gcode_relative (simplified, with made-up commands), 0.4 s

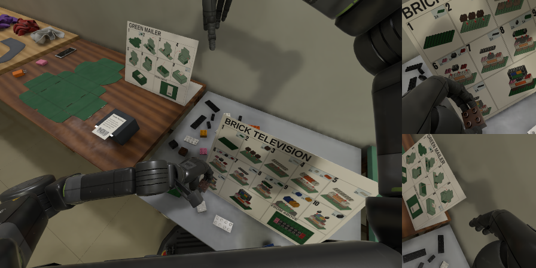R 559 -63 436, 0 0 -100, 100 0 0, 96, tips 15 -12 123, 21 106 124, 4 106 125, -13 107 122, -28 104 102. L 263 -26 106, -17 -20 -96, -77 63 0, 26, tips 16 -26 124, 24 -67 125, 7 -67 125, -10 -43 56, -22 -41 51. Base. Camera 87 -5 635, 58 -4 -81, -7 -100 0

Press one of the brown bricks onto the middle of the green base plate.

T1 G91 G1 X0.5 Y-0.1 Z-0.3
T2 G91 G1 X5.7 Y13.0 Z-4.0 A-0.1 B-0.4 C1.5 S10.7
M100 (base) -0.2 0.2 0.0
